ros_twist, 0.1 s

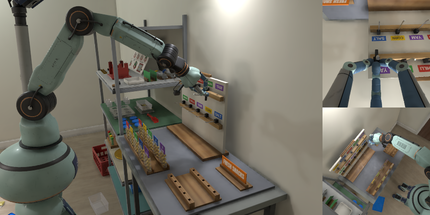R 683 -161 352, 73 2 -69, 35 85 40, 10, tips 0 -15 147, 12 10 146, 8 -5 130. Base. Camera 102 -1073 636, 35 88 -31, 92 -38 -4

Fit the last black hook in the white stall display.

twist: {linear: {x: 0.139, y: 0.040, z: 0.063}, angular: {x: 0.03, y: -0.09, z: 0.04}}
gripper: {position: 0.000}
thumb: {thumb_x: 0.000, thumb_y: 0.000, thumb_z: 0.000}
index: {index_x: 0.000, index_y: 0.000, index_z: 0.000}
middle: {middle_x: 0.000, middle_y: 0.000, middle_z: 0.000}
cmd_vel: {linear: {x: 0.000, y: 0.000}, angular: {z: 0.00}}
